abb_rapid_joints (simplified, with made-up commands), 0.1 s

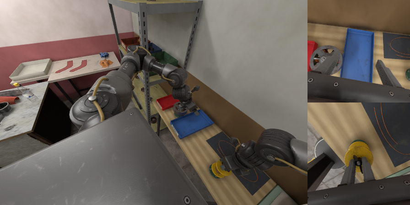R joints 93 3 -117 99 -63 -1 -57, 456 -39 935, 0 1 -100, 88 -47 0, 17. L joints 87 55 -101 123 -53 -35 -49, 544 284 1019, 57 -16 -81, -27 -96 0, 89. Torso joints 837. Base. Camera 94 67 1532, 38 57 -73, 83 -55 0
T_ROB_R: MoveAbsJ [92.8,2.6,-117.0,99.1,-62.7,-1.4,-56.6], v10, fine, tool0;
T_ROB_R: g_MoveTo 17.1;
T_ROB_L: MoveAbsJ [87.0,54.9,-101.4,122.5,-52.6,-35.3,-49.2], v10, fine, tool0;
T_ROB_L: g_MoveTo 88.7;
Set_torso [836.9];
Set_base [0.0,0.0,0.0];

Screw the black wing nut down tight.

T_ROB_R: MoveAbsJ [92.8,2.4,-117.0,98.9,-63.0,-1.8,-55.6], v10, fine, tool0;
T_ROB_R: g_MoveTo 0.0;
T_ROB_L: MoveAbsJ [87.0,54.8,-101.4,122.4,-52.6,-35.3,-49.2], v10, fine, tool0;
